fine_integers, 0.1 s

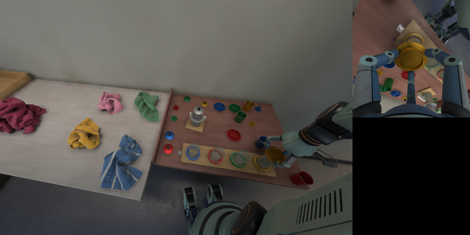R 185 -243 929, 0 0 -100, 0 100 0, 64, tips 0 -39 146, 35 20 147, -35 20 147. Base. Camera 51 203 1426, 60 -6 -80, -10 -100 0
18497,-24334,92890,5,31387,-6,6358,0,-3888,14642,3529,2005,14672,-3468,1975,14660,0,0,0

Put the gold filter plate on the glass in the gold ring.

17724,-23783,91688,8,31452,59,4900,0,-2916,14441,2343,1293,14378,-2271,1274,14361,-1,-1,0
